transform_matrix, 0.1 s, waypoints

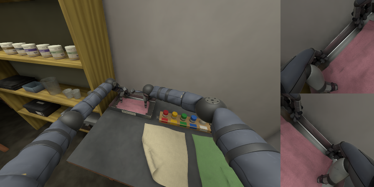R 713 6 29, 1 0 -100, 100 -3 1, 71, tips 15 4 125, 22 89 127, 4 91 126, -14 89 123, -29 90 109. L 757 190 29, 0 0 -100, -91 42 0, 74, tips 15 -2 125, 21 -91 126, 4 -90 126, -13 -90 122, -29 -91 108. Base. Camera 137 7 534, 81 6 -58, 8 -100 0
right matrix: 0.030 0.999 0.011 0.713 1.000 -0.030 -0.003 0.006 -0.003 0.011 -1.000 0.029; gripper: 0.071; thumb: 0.015 0.004 0.125; index: 0.022 0.089 0.127; middle: 0.004 0.091 0.126; ring: -0.014 0.089 0.123; little: -0.029 0.090 0.109
left matrix: -0.420 -0.908 0.003 0.757 -0.908 0.420 -0.001 0.190 0.000 -0.004 -1.000 0.029; gripper: 0.074; thumb: 0.015 -0.002 0.125; index: 0.021 -0.091 0.126; middle: 0.004 -0.090 0.126; ring: -0.013 -0.090 0.122; little: -0.029 -0.091 0.108
base: 0.000 0.000 0.000

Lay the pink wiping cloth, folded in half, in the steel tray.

right matrix: 0.030 1.000 0.008 0.721 1.000 -0.030 0.000 0.004 0.000 0.008 -1.000 0.031; gripper: 0.081; thumb: 0.015 -0.001 0.124; index: 0.021 0.094 0.125; middle: 0.004 0.097 0.125; ring: -0.013 0.095 0.122; little: -0.028 0.096 0.107
left matrix: -0.421 -0.907 0.005 0.765 -0.907 0.421 0.000 0.187 -0.002 -0.004 -1.000 0.031; gripper: 0.081; thumb: 0.015 0.001 0.124; index: 0.021 -0.093 0.125; middle: 0.004 -0.096 0.125; ring: -0.013 -0.095 0.122; little: -0.028 -0.096 0.107
base: 0.000 0.000 -0.001
